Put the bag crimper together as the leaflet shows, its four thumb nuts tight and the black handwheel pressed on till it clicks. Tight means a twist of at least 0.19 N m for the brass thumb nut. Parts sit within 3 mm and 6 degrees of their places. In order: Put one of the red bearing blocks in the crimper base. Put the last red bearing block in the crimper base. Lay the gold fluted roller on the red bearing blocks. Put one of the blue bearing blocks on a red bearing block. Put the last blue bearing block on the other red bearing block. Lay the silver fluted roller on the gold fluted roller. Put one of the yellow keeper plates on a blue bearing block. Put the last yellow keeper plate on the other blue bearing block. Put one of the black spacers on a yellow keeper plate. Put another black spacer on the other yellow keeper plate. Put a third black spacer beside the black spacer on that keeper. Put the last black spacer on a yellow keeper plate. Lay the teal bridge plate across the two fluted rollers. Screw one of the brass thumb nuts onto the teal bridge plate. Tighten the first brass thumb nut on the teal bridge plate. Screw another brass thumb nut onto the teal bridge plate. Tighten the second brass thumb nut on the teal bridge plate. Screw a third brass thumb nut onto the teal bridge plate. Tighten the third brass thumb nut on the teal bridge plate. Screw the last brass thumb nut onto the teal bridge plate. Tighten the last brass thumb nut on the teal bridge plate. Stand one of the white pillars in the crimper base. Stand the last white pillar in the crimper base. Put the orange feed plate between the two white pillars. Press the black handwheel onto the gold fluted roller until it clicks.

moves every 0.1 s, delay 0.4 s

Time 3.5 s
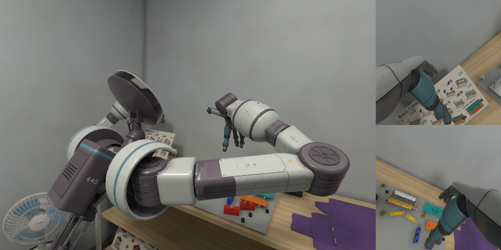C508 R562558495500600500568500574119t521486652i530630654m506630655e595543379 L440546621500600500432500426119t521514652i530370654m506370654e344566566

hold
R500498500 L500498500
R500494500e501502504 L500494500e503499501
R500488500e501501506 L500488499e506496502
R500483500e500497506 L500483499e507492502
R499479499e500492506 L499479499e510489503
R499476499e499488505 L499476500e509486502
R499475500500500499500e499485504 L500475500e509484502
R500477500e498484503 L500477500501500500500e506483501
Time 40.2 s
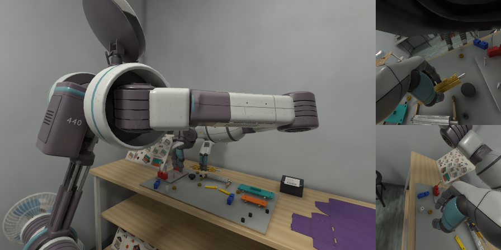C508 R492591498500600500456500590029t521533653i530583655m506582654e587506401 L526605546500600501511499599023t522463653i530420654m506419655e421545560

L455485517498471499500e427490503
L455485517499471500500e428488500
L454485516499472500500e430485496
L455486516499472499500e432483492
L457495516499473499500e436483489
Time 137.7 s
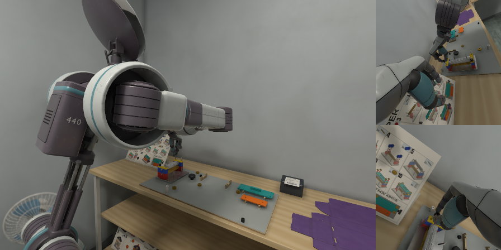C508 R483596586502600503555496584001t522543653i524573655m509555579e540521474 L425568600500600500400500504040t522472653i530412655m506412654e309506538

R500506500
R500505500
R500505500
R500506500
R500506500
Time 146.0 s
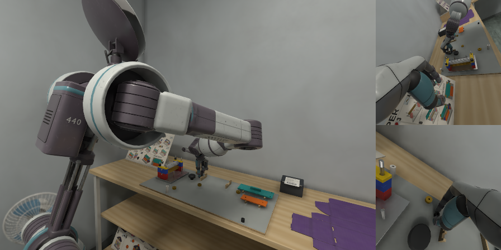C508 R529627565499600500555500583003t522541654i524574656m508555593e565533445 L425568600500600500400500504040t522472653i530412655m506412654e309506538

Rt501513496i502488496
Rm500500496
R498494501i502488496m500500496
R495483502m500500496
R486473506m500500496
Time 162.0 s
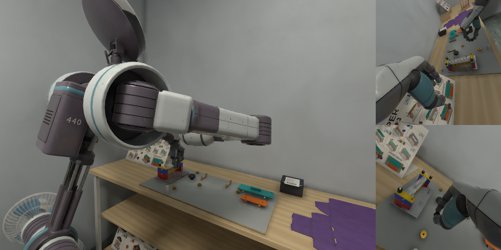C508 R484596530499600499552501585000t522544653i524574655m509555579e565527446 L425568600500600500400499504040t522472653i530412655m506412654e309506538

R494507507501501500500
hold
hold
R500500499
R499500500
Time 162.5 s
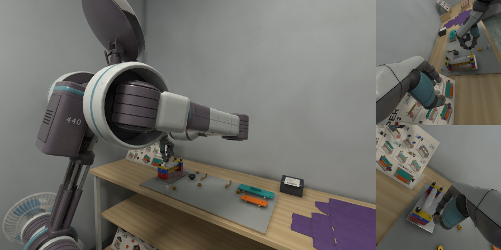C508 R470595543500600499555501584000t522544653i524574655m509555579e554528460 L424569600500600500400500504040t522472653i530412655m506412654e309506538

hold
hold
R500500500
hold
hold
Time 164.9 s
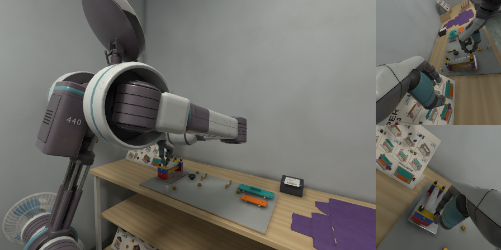C508 R470601543501600504555496584000t522544653i524574655m509555579e553532460 L425568600500600500400500504040t522472653i530412655m506412654e309506538

R500506500
R500506500
R500504500
hold
R500502500
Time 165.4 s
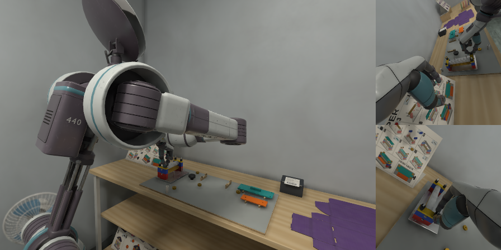C508 R470604543501600504555496584001t523544653i524574655m509556579e553533459 L425568600500600500400500504040t522472653i530412655m506412654e309506538

hold
Li500501500
Rt500505499i500495499 L507502497500499500500t500497500i500504500m500504500
R500501500t500499500i500501500 L519504491500497500500t500496500i500506500m500505500
R500500500 L532508484500495500500t500496500i500506500m500505500
Rt500499500 L542510480500493500500t500496500i500504500m500505500
Rt500499500i500500499 L547511477500492500500t500497500
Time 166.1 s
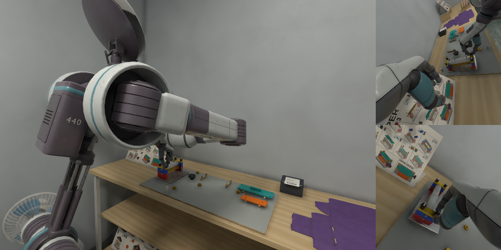C508 R470605543501600504555496584001t523544653i524574655m509556579e553533459 L425569600500600500400500504040t522472653i530412655m506412654e309506539

R500500500t500498500i500501500 L549510476500492500500t500497500
R501492499t500494500i499505500m500500501 L549511476501492499500i500503499
R503480497t500494500i499506500m500498505 L548511476501493499500t500491498i499507498m500503499
R514475487500500501500i499504500m500496507 L548511475500493499500t500501500i500501500m500501500e530521516
R526480474t499498500m500500507e527489472 L548511475500492499500t500496499i500502499m500502499
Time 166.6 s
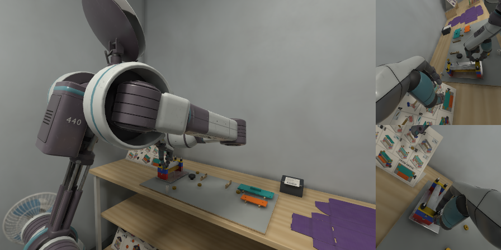C508 R470605543501600504555496584004t522542653i524576655m509556579e553533459 L444573591499600500400499492027t522466653i530419655m506419655e317515545

R537489465m500500504e533492461 L549511475501492500500t499503501i500496501m500498500
R540495462499500500500m500500503e533493455 L549512475501492500500
R541496462i500499500m500500503 L549510476501492500500
R540498462 L547512476500492500500
R539500462498500500500m500500503 L547514476500493500500
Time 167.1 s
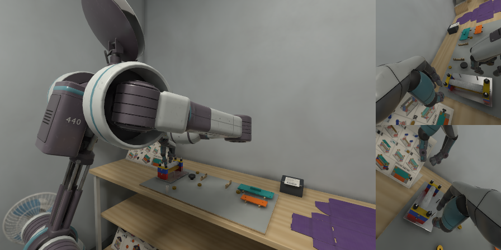C508 R480596534501600504555496584012t522536653i523582655m509554587e563528449 L472580578499600500403499477020t522462652i530423654m506421654e334528554

R539498463m500500503 L548512476501493500500
R540497462 L548511476501492500500
R540498462499500501500m500501502 L548512475501492500500e552522504
R540498462 L548512475501492500500
R539498462 L548512476501492500500
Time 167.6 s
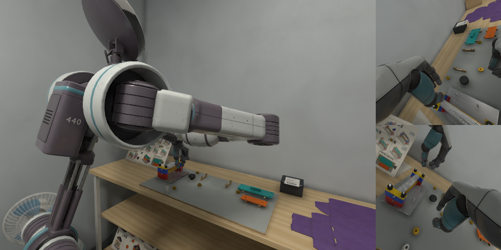C508 R499595516501600503555497584011t521536653i523581655m509554590e578523423 L495585567500600500406499465024t521464653i530420654m506419654e358542560

R539497462 L547512476500492500500
R539498462e505486434 L547512476500493500500
R540498462499500500500 L548512476501493500500
R540497463 L548512476501492500500e555513488
R540498462 L548513476501492500500e554511485
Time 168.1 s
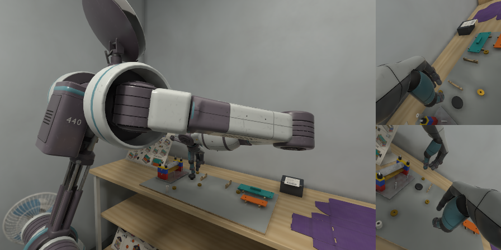C508 R520594497500600502554498584011t521536653i523581655m509554593e587519389 L520591554500600500413500451024t521464653i530420654m506419654e387554560

R540498462499500501500 L548511477501492500500e554510483
R539498462 L547512476501492500500e553510480
R539498462 L547513476501492500500e552509477
R539497463 L548512476501493500500e552507475
R540498463 L548512476501493500500e551505473
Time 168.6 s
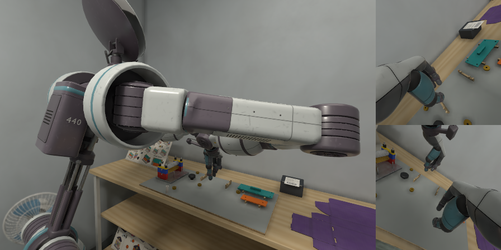C508 R541592477500600501554499584011t521536653i523581655m509554593e585512353 L546596542500600500421499439024t521464653i530420654m506419654e416560553

R540498462499501500500 L547513476501492500500e550503471
R540497462 L548511476501492499500e549500468
R534498467 L548512476501492499500e548499465
R527499475 L547513477501492499500e548497463
R517499485 L547513477500492500500e547495460
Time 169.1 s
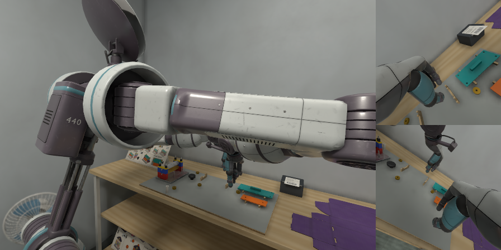C508 R562591457500600501554500584011t521536653i523581655m509554593e574508323 L571603530499600500430499429024t521464653i530420654m506419654e444563540

L547514477500493500500e548484462
R501500499 L539515481501494499500e540477472
L526517488501496499500e527479483
L512515495e513489492
L503507500500499499500
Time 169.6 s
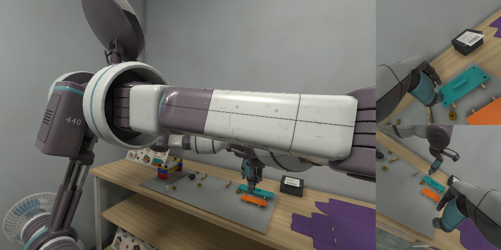C508 R576590444500600500555500584011t521536653i523581655m509554593e566507310 L596609518499600499441499419024t521464653i530420654m506419654e470560521

L500501502
hold
hold
L500500500
R501500500
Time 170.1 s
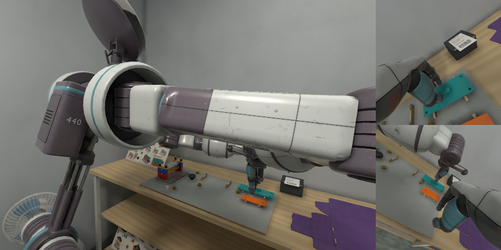C508 R576590444500600500555500584011t521536653i523581655m509554593e566507310 L606614513500600500446500416024t521464653i530420654m506419654e478554516

R501500500
R501500500
hold
hold
L500501500
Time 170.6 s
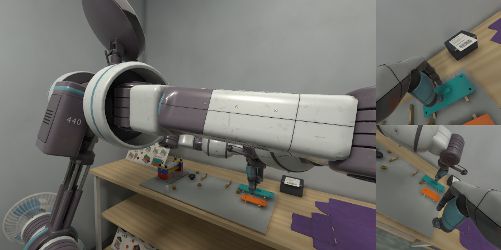C508 R576591444500600500555500584011t521536653i523581655m509554593e566507310 L606614513500600500446500416024t521464653i530420654m506419654e477554516

L500503500e501497501
L500505499e502495502
L500505499e502494503
L500506499e502495503
L500505500e502494502
L500505500e502494502
L500505500e502494501
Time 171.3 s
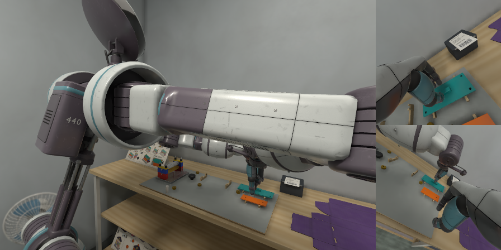C508 R577591444500600500555500584011t521536653i523581655m509554593e566507310 L606616513500600500446500416024t521464653i530420654m506419654e478553516

L500507500e502495501
L500505500
L500505500
L500506500
L500505500
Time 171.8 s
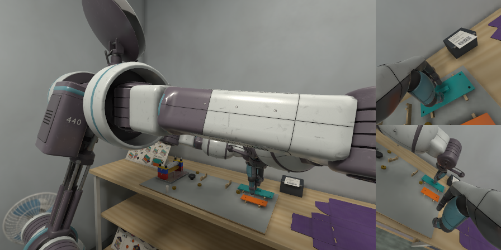C508 R577591444500600500555500584011t521536653i523581655m509554593e566507310 L606619513500600500446500416024t521464653i530420654m506419654e479550517

L500506500
L500505500
L500504500
L500500500
hold
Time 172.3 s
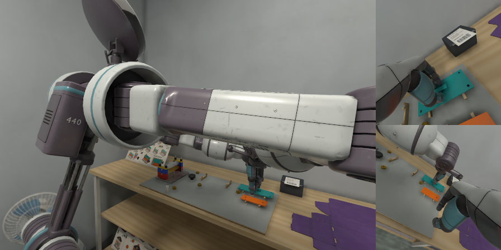C508 R577591444500600500555500584011t521536653i523581655m509554593e566507310 L606622513500600500446500416024t521464653i530420654m506419654e479551517

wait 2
Lt501500500
hold
Lt501499500i500501500
Lt500496500i500504500m500504500
Li500505500
Lt500496500i500505500m500504500
Lt500496500i500505500m500504500
Lt500496500i500505500m500504500
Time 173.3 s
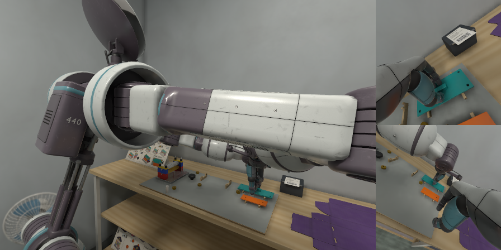C508 R577591444500600500555500584011t521536653i523581655m509554593e566507310 L606623513500600500446500416022t522463653i530421655m506420654e479551516

Lt500496500i500501500m500504500
Lt500501500m500504500
Lt500493498i500506498m500502499
Lt501483494i500514495m500505497
L499500500t503473490i499519493m501507496
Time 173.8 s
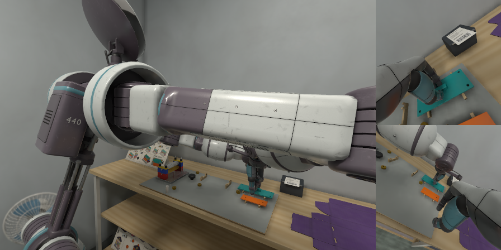C508 R577591444500600500555500584011t521536653i523581655m509554593e566507310 L606622513500600500446500416012t522458653i530426655m506426655e479551516

L494492502500502500500t503473490
L488482505500505500500i499518493m501508497
L474477512500509500500
L460479517500513500500e457494549
L451484521500516500500e447494554
L449485522499518501500e444493551
L449488521499518501500e443493545
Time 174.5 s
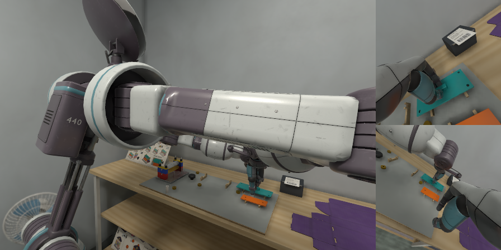C508 R577591444500600500555500584011t521536653i523581655m509554593e566507309 L602618514500600501442500419008t521456653i529428654m506427654e473550525

L450487520499518501500e443490541
L450487520499517501500e443487536
L449488521499517501500e442486532
L450486521499518500500e442484529
L450486521498518501500e442482525
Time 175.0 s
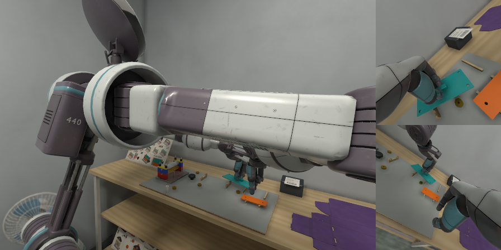C508 R577590444500600500555500584011t521536653i523581655m509554593e566507309 L577611524501600502421501439008t521456653i529428654m506427654e444546549

L449488521498517501500e442482522
L450486521499517501500e443479518
L449488520499518501500e444479514
L451485521499518500500e445477511
L450487521499517500500e446478508
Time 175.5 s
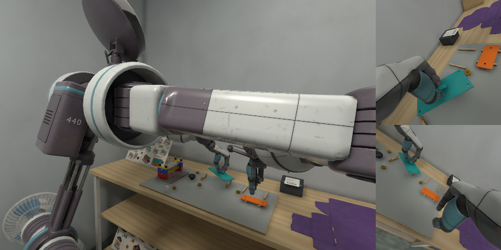C508 R577590444500600500555500584011t521536653i523581655m509554593e566507309 L548604535501600501405501470008t521456653i529428654m506427654e413538563

L449488521499517501500
L450486522499517501500
L450487521499518501500
L450487521499518501500
L450486521499517501500
